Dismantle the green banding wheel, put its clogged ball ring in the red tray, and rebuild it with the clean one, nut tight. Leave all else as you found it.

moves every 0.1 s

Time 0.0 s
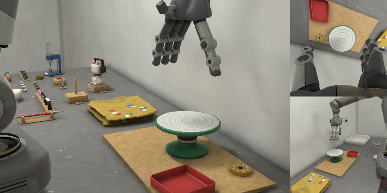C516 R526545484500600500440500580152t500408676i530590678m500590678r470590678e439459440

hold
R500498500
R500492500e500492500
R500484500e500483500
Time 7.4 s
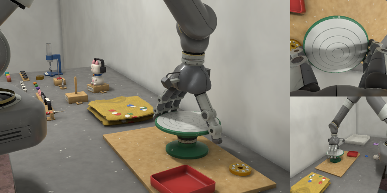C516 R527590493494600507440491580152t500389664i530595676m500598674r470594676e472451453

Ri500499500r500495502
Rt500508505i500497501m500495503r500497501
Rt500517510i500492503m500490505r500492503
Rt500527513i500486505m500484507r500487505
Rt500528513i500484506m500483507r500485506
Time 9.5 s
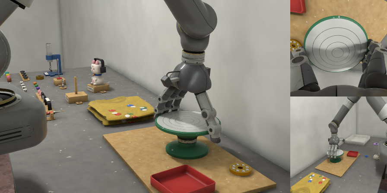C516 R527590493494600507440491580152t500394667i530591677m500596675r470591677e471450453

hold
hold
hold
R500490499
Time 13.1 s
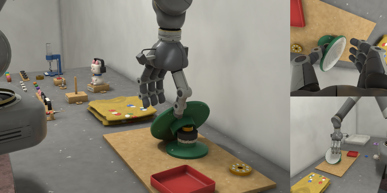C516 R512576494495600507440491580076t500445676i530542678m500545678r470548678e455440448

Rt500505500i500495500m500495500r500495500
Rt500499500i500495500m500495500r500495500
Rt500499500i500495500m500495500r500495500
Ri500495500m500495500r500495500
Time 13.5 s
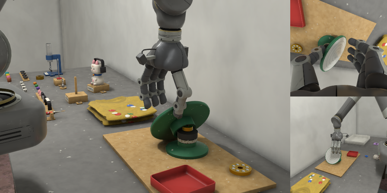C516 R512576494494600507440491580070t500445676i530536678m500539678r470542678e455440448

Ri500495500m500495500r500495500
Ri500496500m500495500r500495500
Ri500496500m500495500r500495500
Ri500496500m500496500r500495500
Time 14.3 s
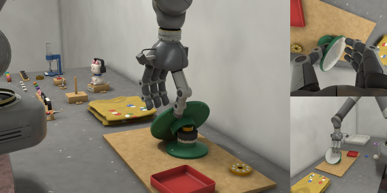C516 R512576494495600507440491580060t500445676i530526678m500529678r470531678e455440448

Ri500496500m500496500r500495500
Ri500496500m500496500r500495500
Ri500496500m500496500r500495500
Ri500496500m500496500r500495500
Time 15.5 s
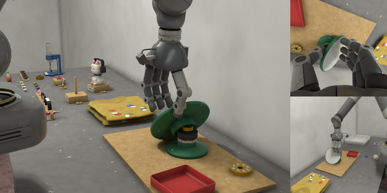C516 R512576494495600507440491580046t500445676i530513678m500515678r470513678e455440448

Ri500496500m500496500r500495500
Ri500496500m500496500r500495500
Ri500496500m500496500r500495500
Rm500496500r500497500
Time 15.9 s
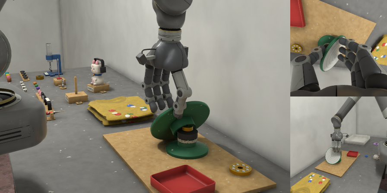C516 R512576494495600507440491580042t500445676i530508678m500510678r470508678e455440448

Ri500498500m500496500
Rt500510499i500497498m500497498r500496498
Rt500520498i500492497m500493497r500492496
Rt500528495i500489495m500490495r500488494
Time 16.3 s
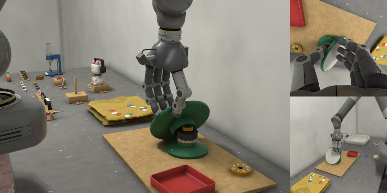C516 R512576494495600507440491580032t500451676i530505676m500506676r470504677e455440448

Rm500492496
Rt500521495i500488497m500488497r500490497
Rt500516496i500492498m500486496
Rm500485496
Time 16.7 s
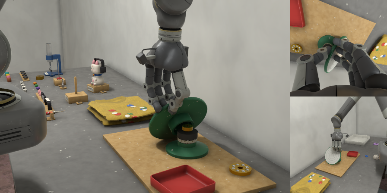C516 R512575494494600508440490580011t500467674i530491672m500501676r470494673e455440448

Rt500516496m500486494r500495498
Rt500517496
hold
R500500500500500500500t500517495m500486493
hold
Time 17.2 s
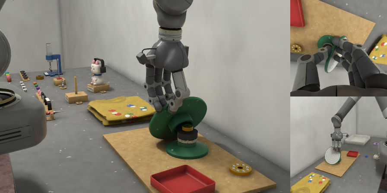C516 R512575494494599509440489580011t500467674i530490672m500501677r470494674e455440448

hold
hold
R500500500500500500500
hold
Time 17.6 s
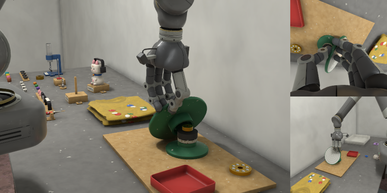C516 R512575494493599510441488580010t500468674i530490672m500501677r470494674e455440447

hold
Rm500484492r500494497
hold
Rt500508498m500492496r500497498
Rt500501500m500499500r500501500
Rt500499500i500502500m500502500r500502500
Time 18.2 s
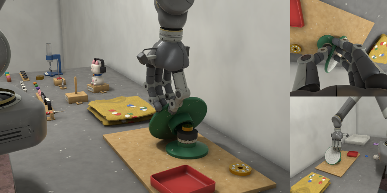C516 R512575494493599510441488580011t500467674i530490672m500502677r470494674e456440447

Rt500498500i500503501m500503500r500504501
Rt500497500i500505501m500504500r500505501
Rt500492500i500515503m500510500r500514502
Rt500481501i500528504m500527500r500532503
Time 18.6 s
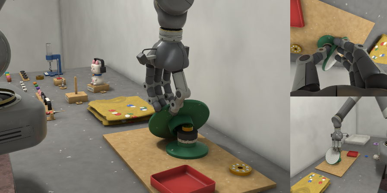C516 R512575494493599509441489580022t500462675i530496673m500506677r470500675e455440448

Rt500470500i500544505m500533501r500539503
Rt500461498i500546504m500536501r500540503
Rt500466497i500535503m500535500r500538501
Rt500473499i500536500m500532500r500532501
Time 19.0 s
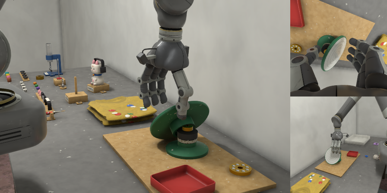C516 R512575494494599509441489580087t500431675i530540679m500541679r470540679e455440448

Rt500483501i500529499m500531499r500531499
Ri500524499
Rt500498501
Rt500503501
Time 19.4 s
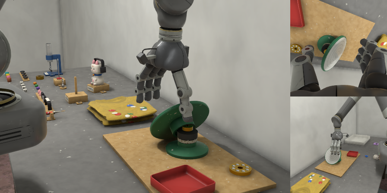C516 R512575494494599509441489580144t500409676i530575679m500576678r470576678e455440448

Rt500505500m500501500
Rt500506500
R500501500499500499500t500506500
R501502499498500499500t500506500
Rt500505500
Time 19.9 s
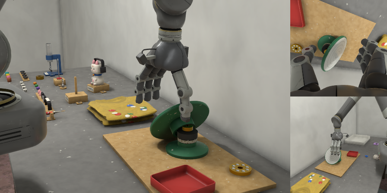C516 R512576494494600507440491580136t500418676i530577679m500577678r470577678e455440448

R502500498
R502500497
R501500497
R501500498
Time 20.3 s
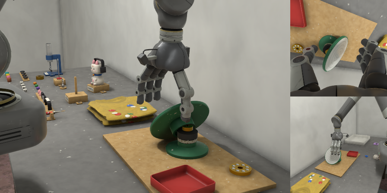C516 R513576493494600507440491580133t500421676i530577679m500577678r470577678e456440448

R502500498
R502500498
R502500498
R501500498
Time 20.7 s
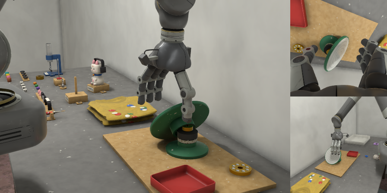C516 R514576492494600507440491580133t500421676i530577679m500577678r470577678e456440448

hold
hold
hold
R500496500t500491500i500509500m500509500r500509500
R499491500t500485498i500518497m500513499r500513499
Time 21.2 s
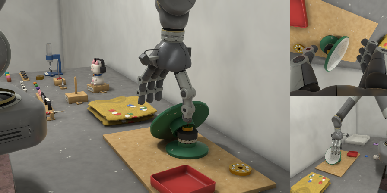C516 R514575492494600507440491580137t500419676i530579679m500579678r470579678e456440448

R499488500t500476492i500523492m500522493r500522493
R499487501500500499500t500474486i500523488m500525487r500525487
R498486502499504497500t500473482i500525485m500527484r500528484
R497485504498509495500i500519488m500520488
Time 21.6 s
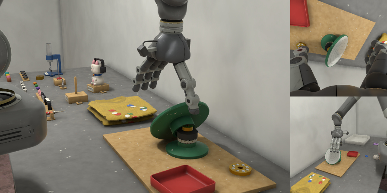C516 R513569492497600507442493581152t500392666i530607668m500607667r470607667e451438446

R498485507498514492500t500487490r500512493
R498486511497518489500t500495495
R498490514497520487500
R499493516497520487500
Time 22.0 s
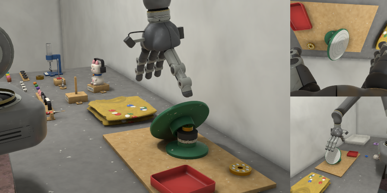C516 R513564496511599502461502592152t500381657i530618660m500618661r470619660e442435447

R500497516497520488500t500499499
R501502516497520488500
R501505516497520487500
R502508515496522486500
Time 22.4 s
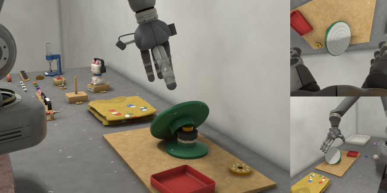C516 R514564503530595490497512599152t500381656i530618660m500618661r470619660e440436454

R503511514496523485500
R503514513496524485500
R503516513496526484500
R504517512496527482500
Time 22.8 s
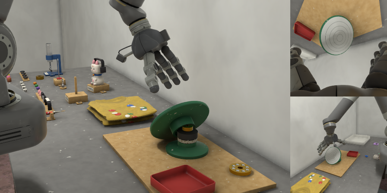C516 R515569509543585470537514592152t500381656i530618660m500618661r470619660e441444472

R505518510495527482500
R505518508496526484500
R505518506496525485500
R504516505496522486500
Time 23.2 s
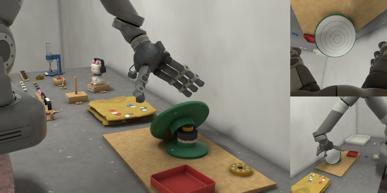C516 R518576512545571446573506568152t500381656i530618660m500618661r470619660e442459494

R504515504496520487500
R504513502497516489500
R503511502498510493500
R502507501499505497500
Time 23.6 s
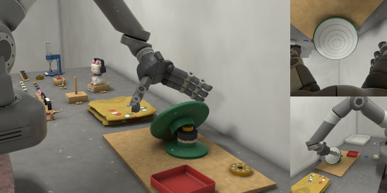C516 R519582513540561432588495547152t500381656i530618660m500618661r470619660e444473505

R501503500
hold
hold
R504507491
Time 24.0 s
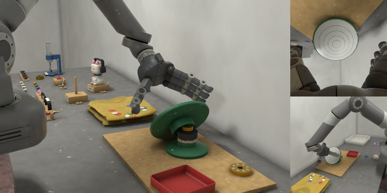C516 R520583513540560431589495546152t500381656i530618660m500618661r470619660e444475506

R507514482
R509517479
R509515482
R507512485
